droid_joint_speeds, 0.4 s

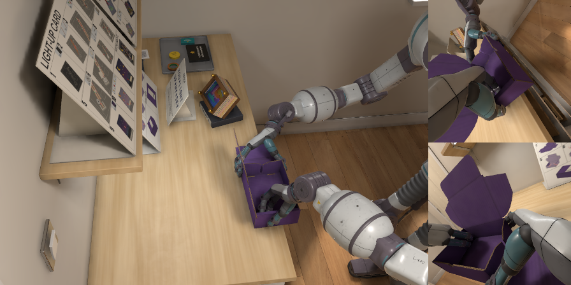R joints 23 31 -16 105 76 -42 22, 634 -104 838, -3 87 -49, 100 5 2, 119, tips 19 -24 145, 31 141 144, 7 140 150. L joints 77 49 -82 113 49 -51 -24, 651 107 840, 43 23 -87, -12 97 20, 27, tips 21 -41 154, 30 -92 155, 6 -86 155. Torso joints 503. Base. Camera 945 945 2063, -9 -70 -71, -99 12 1

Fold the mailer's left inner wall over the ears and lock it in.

[0.00, 0.00, 0.00, 0.00, 0.00, 0.00, 0.00, 0.00, 0.000, 0.000, 0.000, 0.000, 0.000, 0.000, 0.000, 0.000, 0.000, -0.01, 0.02, 0.00, 0.00, 0.02, 0.05, -0.03, 0.94, 0.003, -0.013, -0.003, 0.000, 0.013, -0.002, -0.001, 0.009, -0.003, 0.000, 0.000, 0.000, 0.000]
